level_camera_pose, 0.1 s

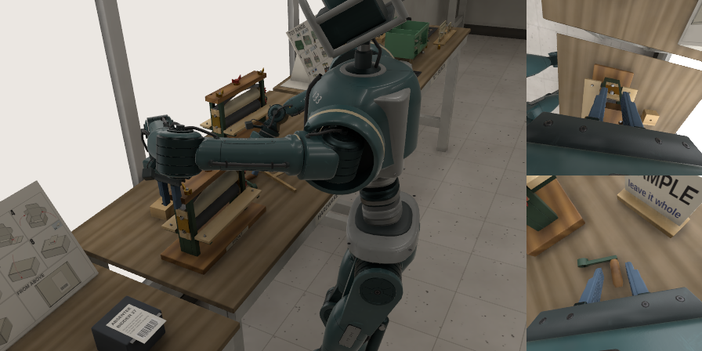R -93 946 1632, -49 79 -37, -61 0 79, 40. L -277 770 1178, 0 100 0, -86 0 50, 25. Base. Camera 986, -3 51 86, 100 5 0
R477737658451579463439500579040 L431692544500600500414500550025 B500500500

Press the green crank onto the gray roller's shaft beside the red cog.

R477740658451579463439500579040
